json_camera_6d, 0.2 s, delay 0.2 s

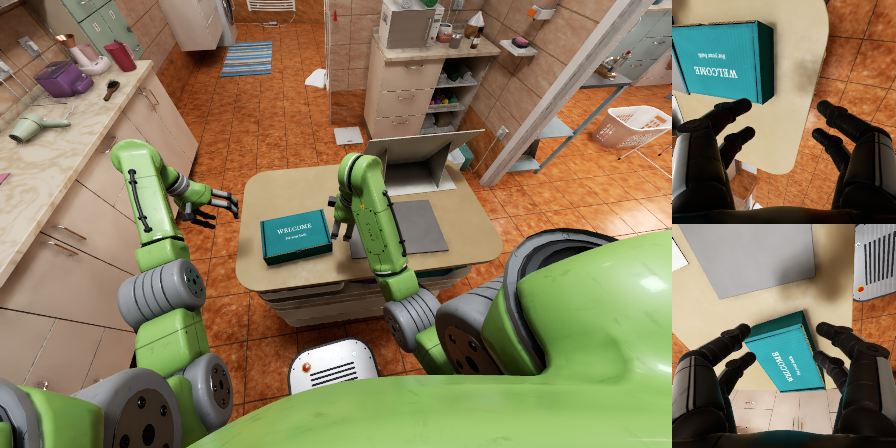R 17 -5 686, -13 38 92, -13 91 -40, 70, tips 19 -43 147, 18 43 147, -18 43 147, -18 -43 147. L -351 -24 698, 31 45 84, -92 37 14, 70, tips 18 43 146, 18 -43 146, -18 -42 147, -18 43 147. Base. Head -14 57. Camera 1609, 0 -54 -84
{"right": {"position": [0.017, -0.005, 0.686], "rotation": [0.983, 0.168, 0.073, -0.126, 0.910, -0.396], "gripper": 0.070, "thumb": [0.019, -0.043, 0.147], "index": [0.018, 0.043, 0.147], "middle": [-0.018, 0.043, 0.147], "ring": [-0.018, -0.043, 0.147]}, "left": {"position": [-0.351, -0.024, 0.698], "rotation": [0.245, 0.812, -0.529, -0.920, 0.367, 0.138], "gripper": 0.070, "thumb": [0.018, 0.043, 0.146], "index": [0.018, -0.043, 0.146], "middle": [-0.018, -0.042, 0.147], "ring": [-0.018, 0.043, 0.147]}, "base": [0.000, 0.000, 0.000], "head": [-0.245, 0.993]}

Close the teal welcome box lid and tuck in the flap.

{"done": true}
